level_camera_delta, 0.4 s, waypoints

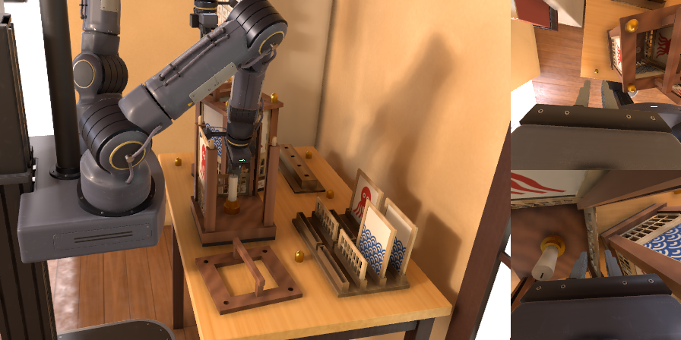R -19 649 1273, -8 96 28, -25 -29 92, 32. L -126 392 1573, 1 100 0, 33 0 -95, 20. Base. Camera 756, 3 44 90, 100 -6 0

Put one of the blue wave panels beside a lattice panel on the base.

R513348491499507500500 L500500500 B500500500
